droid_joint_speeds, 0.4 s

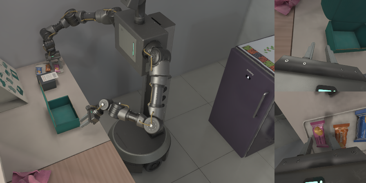R joints 64 57 -89 59 -69 4 15, 473 -564 36, -7 9 -99, 97 -23 -9, 52. L joints 24 36 -56 115 -8 -61 59, 539 154 109, 73 -23 -64, -30 -95 0, 36. Torso joints 774. Base. Camera 855 1274 1457, -39 -61 -69, -86 51 3

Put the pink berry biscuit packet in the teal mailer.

[-0.02, -0.04, -0.01, -0.08, 0.02, 0.02, -0.03, 0.53, 0.00, 0.00, 0.00, -0.01, -0.02, 0.01, 0.01, 0.68, 0.000, 0.000, 0.000, 0.000]
